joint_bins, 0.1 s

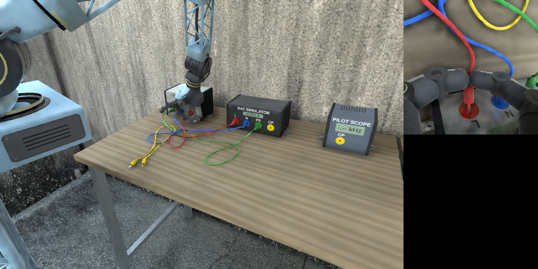R joints 21 58 35 108 -19 23 -89, 671 168 26, -3 36 -93, -28 89 36, 0, tips 0 -14 158, 30 107 170, 0 8 160, -30 107 170. Torso joints 633. Camera 15 -660 489, 60 66 -46, 72 -69 -5

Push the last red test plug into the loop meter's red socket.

129 128 129 128 127 128 127 0 128 128 128 128 127 129 128 127 128 128 127 128 128
